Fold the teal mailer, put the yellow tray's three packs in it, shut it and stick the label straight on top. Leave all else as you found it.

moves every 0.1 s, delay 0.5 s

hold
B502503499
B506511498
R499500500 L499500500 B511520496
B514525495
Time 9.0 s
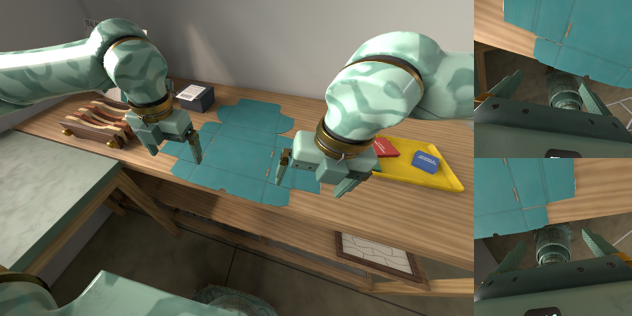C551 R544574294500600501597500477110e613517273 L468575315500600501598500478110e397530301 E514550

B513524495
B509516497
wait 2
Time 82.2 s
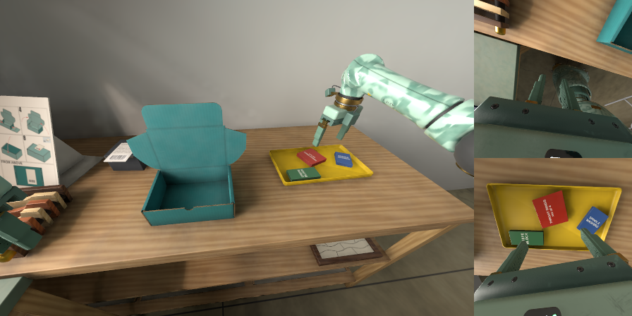C539 R586579375498600501591501543101e604536305 L420565276500600500598500519029e372530226 E490539

hold
R500517498
R501535497
R501538498
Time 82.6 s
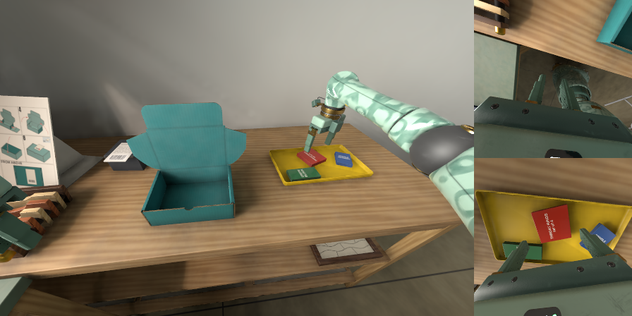C539 R584588379500600500589500546101e598541308 L420565276500600500598500519029e372530226 E490539

R500529499
R500514499
hold
R500500500
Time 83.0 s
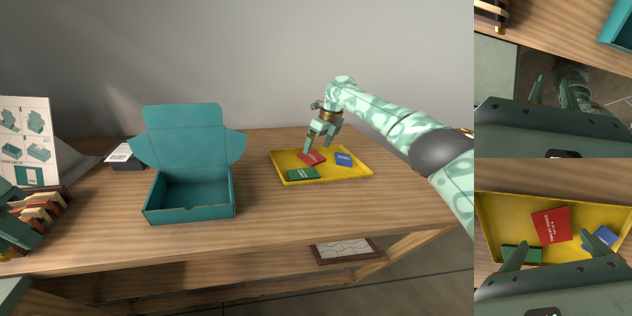C539 R584596378500600500589500546101e599544308 L420565277500600500598500519029e372530226 E490539

R500500500500500500496
hold
R500499499500500500496
hold
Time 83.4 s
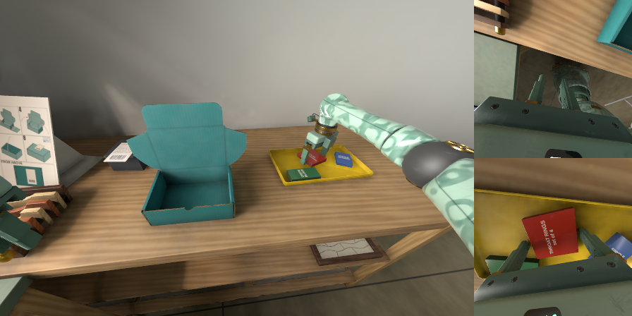C539 R584604378500600500589500546101e599548308 L420565276500600500598500519029e372530226 E490539

R500499499500500500496
R500499500
R500499500501500500496
hold
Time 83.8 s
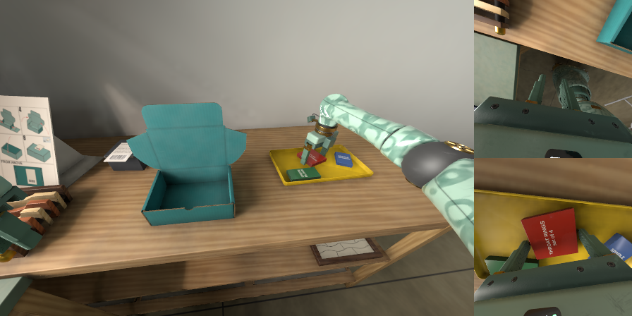C539 R584604378500600500589500546093e599548308 L420565276500600500598500519029e372530226 E490539

R500499499500501500496
hold
R500499500500500500496
hold
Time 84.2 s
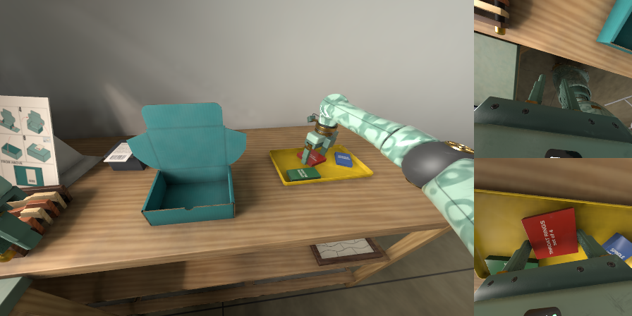C539 R584604378500600500589500546085e599548307 L420565276500600500598500519029e372530226 E490539

R500499499500500500496
R500499499500500500505
hold
hold
hold
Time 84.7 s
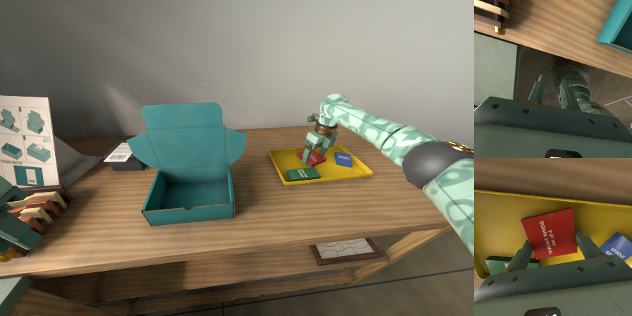C539 R584604378500600500589500545081e599548307 L420565276500600500598500519029e372530226 E490539

R500477500
R500454499
R499443497
R496446494
R485456486500503500500
R473468476499505500500e512481492
R464483468499506500500
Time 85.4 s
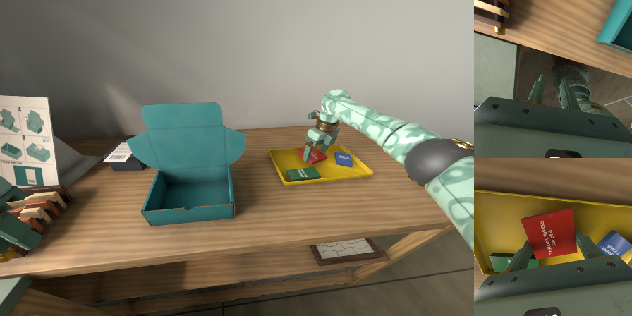C539 R584594378500600501589500545081e600544307 L420565276500600500598500519029e372530225 E490539

R460493464499507500500
R458499463499507500500
R458499463499507501500
R459499463499508501500
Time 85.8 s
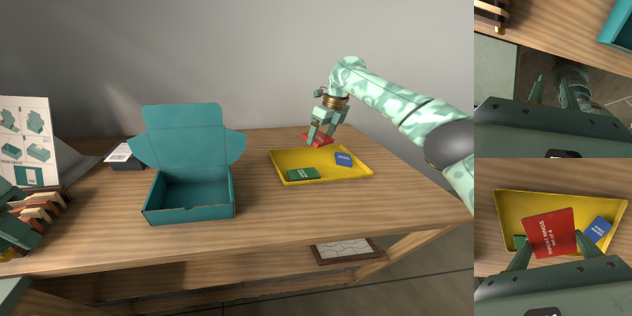C539 R578576372500600501591499542081e603535306 L420565276500600500598500519029e372530226 E490539

R459499463499507500500
R457500464499507500500
R455500466499507501500
R453501470499506501500
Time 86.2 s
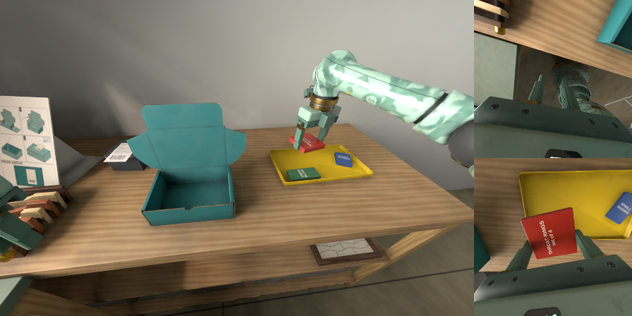C539 R561574358501600501595499533081e607532304 L420565277500600500598500519029e372530226 E490539

R452502475499504500500
R450503480499503500500
R448503485500503501500
R448503489
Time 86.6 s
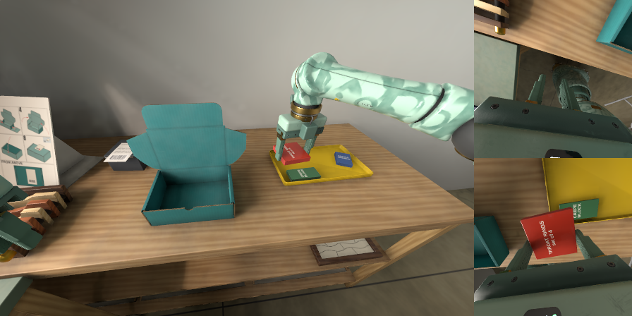C539 R543574343501600501597499522081e603528305 L420565277500600500598500519029e372530226 E490539

R448504491500501501500e455501511
R447505492500501500500e452503509
R447505493
R447505493501501501500
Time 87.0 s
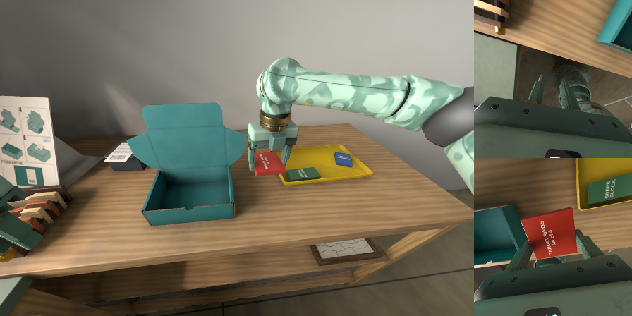C539 R522575334501600500599499517081e589524310 L420565277500600500598500519029e372530226 E490539

R448504492
R447505492500501501500
R447505493500501501500
R446505493
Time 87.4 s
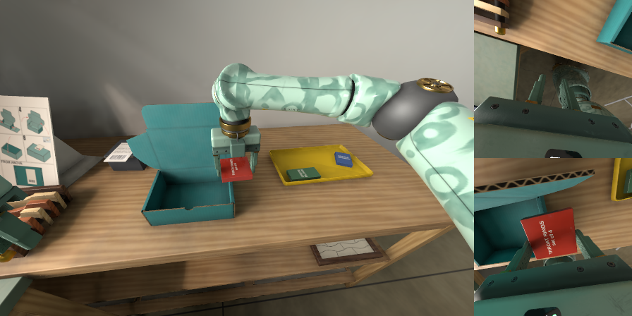C539 R500577331501600500599499516081e569524313 L420565276500600500598500519029e372530226 E490539

R451504493501501501500
R470503496
R489501499
R499500500
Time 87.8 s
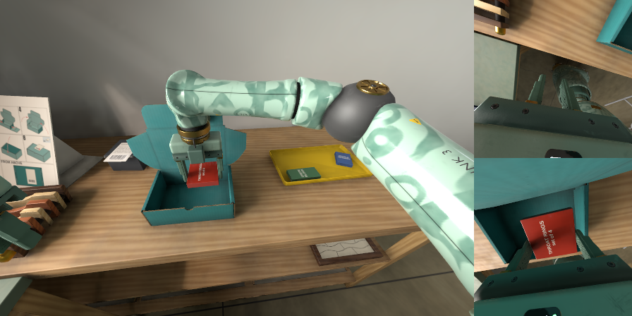C539 R478579327501600500599499514081e547525310 L420565276500600500598500519029e372530226 E490539

hold
R500502500
R500517501
R500534501500501500500
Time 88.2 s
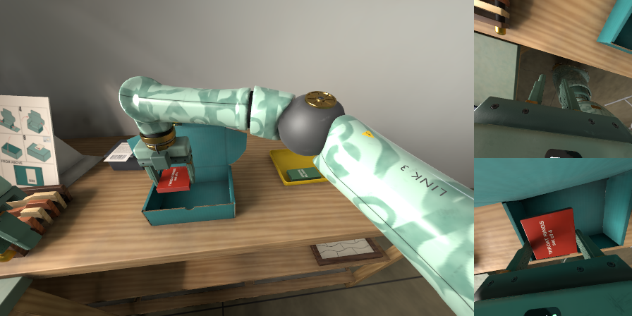C539 R464581325500600500599500513081e533527306 L420565276500600500598500519029e372530226 E490539

R500541501
R500539500500501500500
R500531499
R500522499500500500510
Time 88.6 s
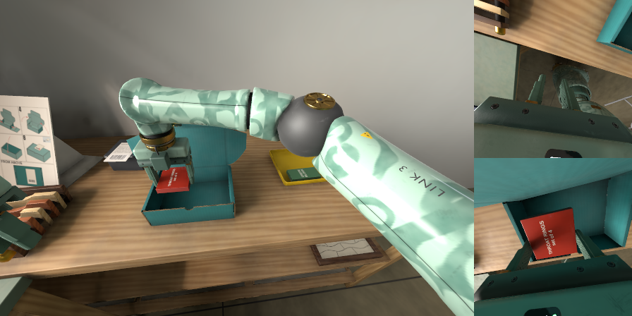C539 R464584326500600500599500513081e533529306 L420565276500600500598500519029e372530226 E490539

R500511500
hold
hold
R500495499
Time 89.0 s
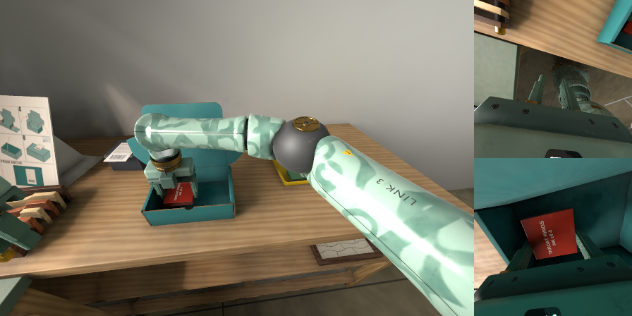C539 R464600326500600500599500512081e533539306 L420565276500600500598500519029e372530226 E490539

R500477499
R501457499
R504447500
R509448501500499500500
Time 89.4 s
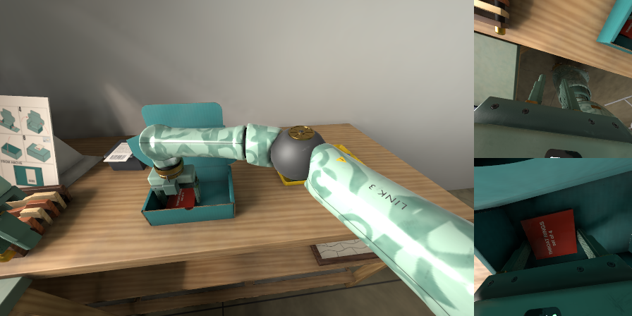C539 R464604326501600500599499512091e532541306 L420565276500600500598500519029e372530226 E490539

R526463502500498500500
R543478504500496500500
R553489506500495500500
R555494507500495500500
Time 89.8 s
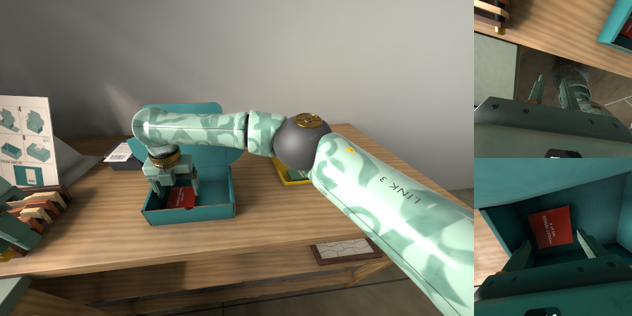C539 R464588326500600500599500512091e533532306 L420565276500600500598500519029e372530226 E490539

R557496506499495499500
R556496506499495499500
R557496506499494499500
R556497506499494499500e551506496
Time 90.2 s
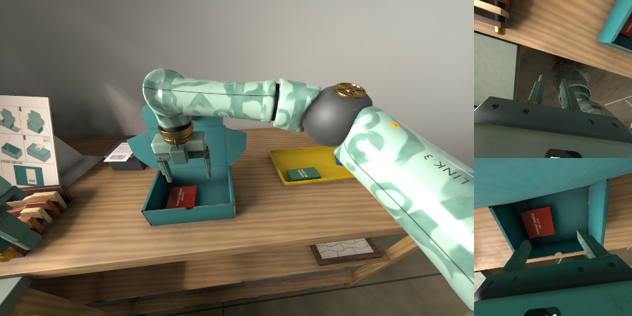C539 R479577328500600501599500517091e549524311 L420565276500600500598500519029e372530226 E490539

R556497506500494499500
R556498507500493500497
R556499509499488500500
R555501512499482499500
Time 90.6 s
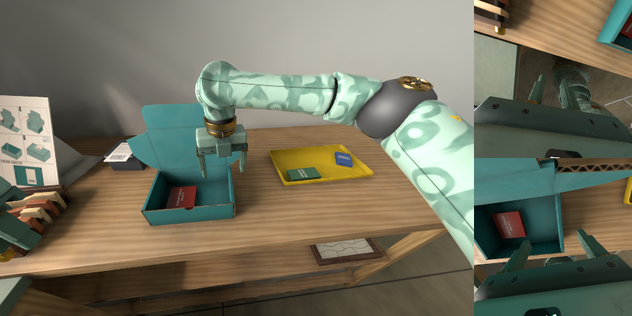C539 R503575331500600501597500525091e572524313 L420565276500600500598500519029e372530226 E490539

R552503516500474499495
R549506518500468499500
R544507519500465500496
R538508519500463500500
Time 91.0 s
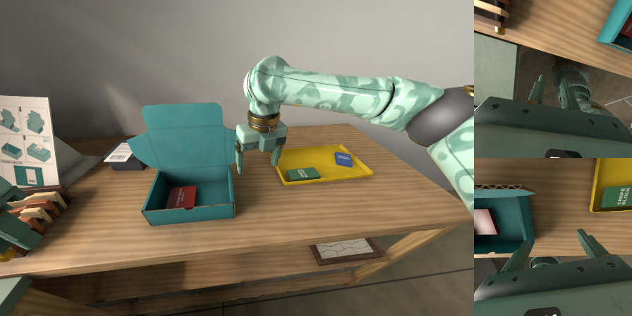C539 R526574335499600500593501536088e593527309 L420565277500600500598500519029e372530226 E490539

R534508519501463499496
R532508519501463499500
R532508519501464500496e506520496
R531510518501464500500
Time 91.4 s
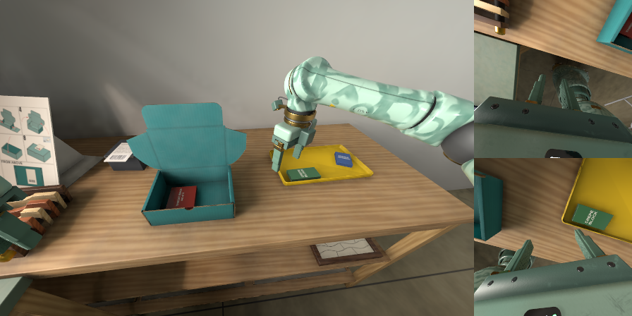C539 R547576342499600500569500572079e606534304 L420565276500600500598500519029e372530226 E490539

R527518516501468500496
R521525513501474500500
R512519507500485500496
R504507502
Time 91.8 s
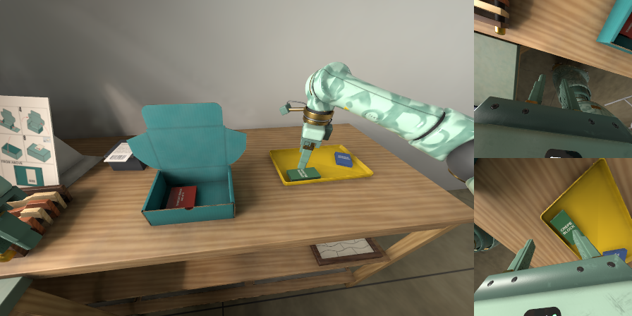C539 R561579350500600500522500598071e611542302 L420565277500600500598500519029e372530226 E490539

hold
R500499499501500499500
hold
hold
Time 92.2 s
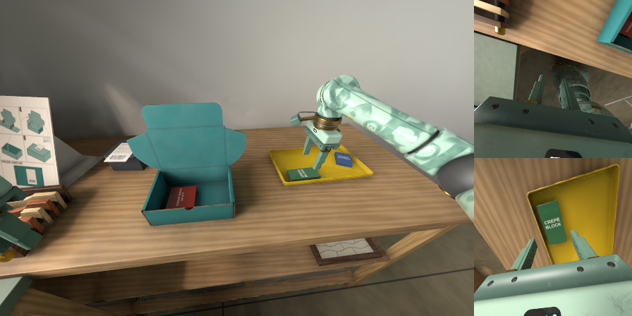C539 R570588356500600500485500599063e612550300 L420565276500600500598500519029e372530225 E490539

R497509500500500501497
R494520500
R494525500500501500500
R495523501500501500500
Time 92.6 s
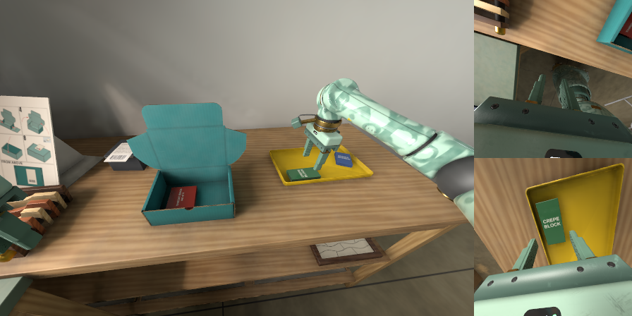C539 R570588356500600500484500599063e612550300 L420565277500600500598500519029e372530226 E490539

R496514500
hold
hold
hold
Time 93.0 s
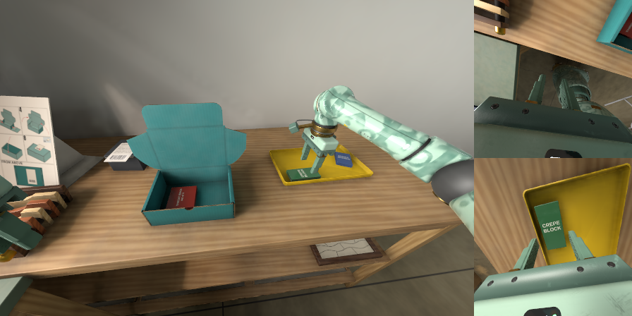C539 R569595356500600500484500599060e611554300 L420565277500600500598500519029e372530226 E490539

hold
hold
R501500500
hold
hold
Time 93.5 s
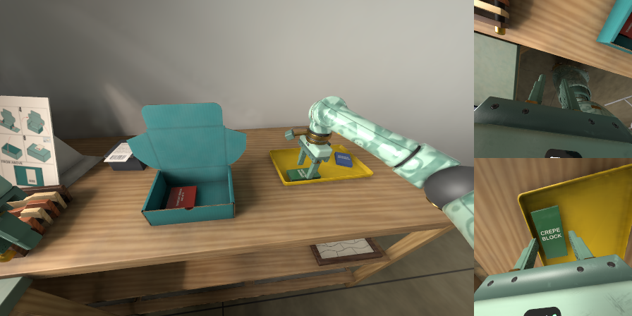C539 R568598356500600500485500599060e610556300 L420565277500600500598500519029e372530226 E490539

hold
R500501500
R500504500
R500509500
R500513500
R500511500
R500510500500500500496
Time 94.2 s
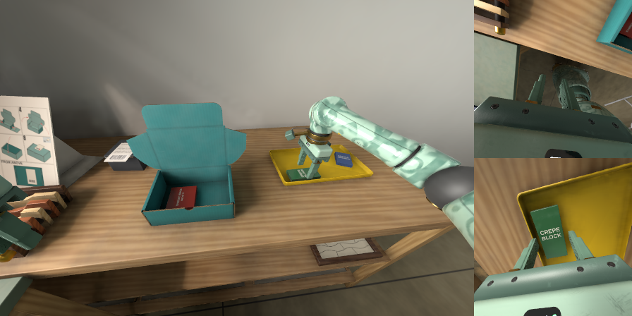C539 R568599357500600500485500599060e610557300 L420565277500600500598500519029e372530226 E490539

hold
R500498499501500500496
hold
R500500500500500500496
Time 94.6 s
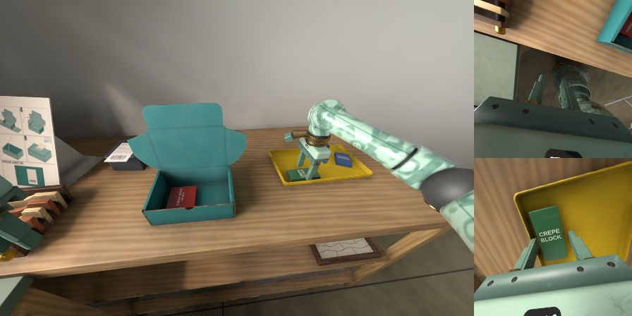C539 R568603357500600499485501599060e610559300 L420565277500600500598500519029e372530226 E490539

hold
R500499500500500500496
hold
R500499500500500500496
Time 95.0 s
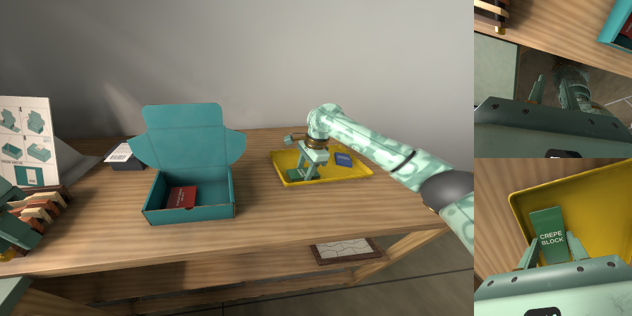C539 R568603357500600500484500599052e610559300 L420565277500600500598500519029e372530226 E490539

hold
hold
R500499499500500500505
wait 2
R501477499
R501455499
R499445498500502500500
R496447497500506500500
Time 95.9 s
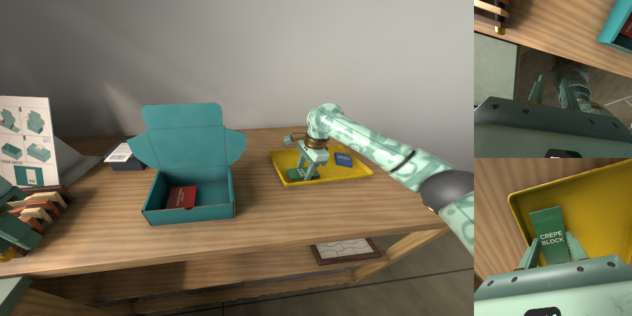C539 R568603357500600500484500599049e610559300 L420565277500600500598500519029e372530226 E490539

R487456491499516500500
R478468485499527500500
R473482481499533500500
R472492480499535500500
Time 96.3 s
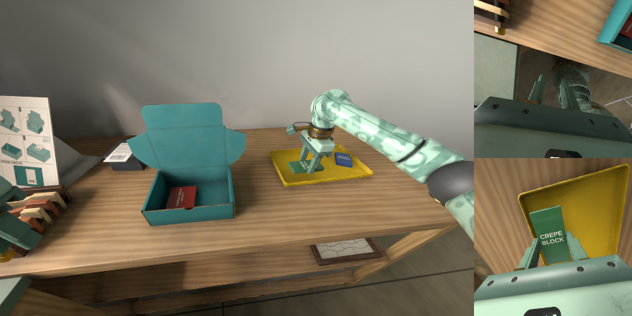C539 R568588357500600500486500599049e610550301 L420565277500600500598500519029e372530226 E490539

R472497481499535500500e494489503
R471498481499536500500e492490504
R469499480500536500500
R466499480500535500500
